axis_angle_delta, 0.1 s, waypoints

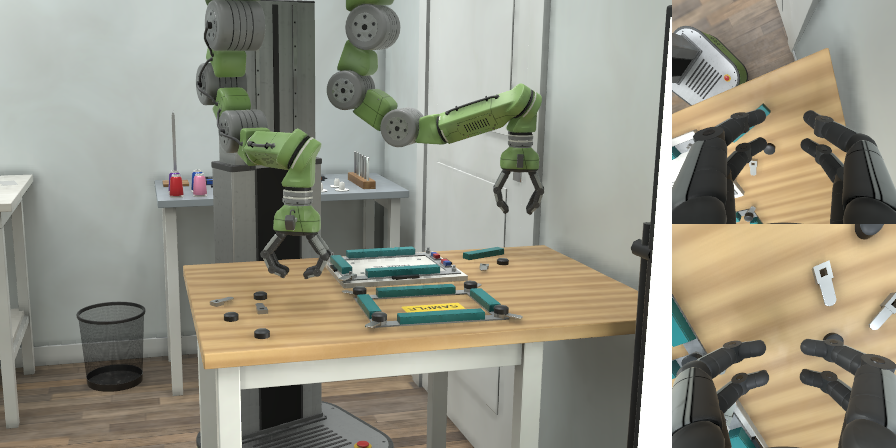R 433 -262 46, 4 -7 -100, -66 -75 2, 33, tips 18 -25 130, 18 24 131, -18 25 131, -18 -25 130. L 413 393 117, 0 0 -100, 71 71 0, 41, tips 19 29 147, 18 -28 147, -18 -28 146, -18 29 146. Base. Camera 1861 -1165 509, -80 56 -20, 57 82 0

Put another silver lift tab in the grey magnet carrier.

right position: 1.3 -9.0 -1.7; rotation: 0.18 0.14 0.97 18.4; gripper: 3.3; thumb: 0.0 0.0 0.0; index: 0.0 0.0 0.0; middle: 0.0 -0.1 0.0; ring: 0.0 0.1 0.0
left position: 0.0 0.0 0.0; rotation: -0.36 -0.76 0.54 0.2; gripper: 4.2; thumb: 0.0 0.0 0.0; index: 0.0 0.0 0.0; middle: 0.0 0.0 0.0; ring: 0.0 0.0 0.0
base: 0.0 0.0 0.0
